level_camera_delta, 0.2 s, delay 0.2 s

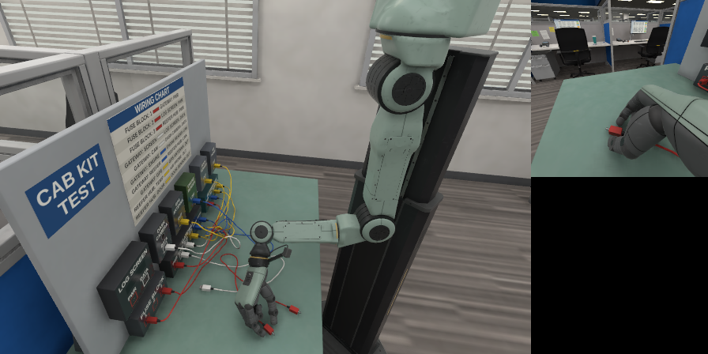R 34 798 472, 42 82 -40, -69 0 -72, 15, tips 21 32 148, 21 80 150, 8 53 90, -13 48 80. Base. Camera 816, 2 53 85, 100 -4 0

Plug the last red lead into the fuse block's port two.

R501503499500500500493t499505500i501493500m500500500r500500500 B500500500
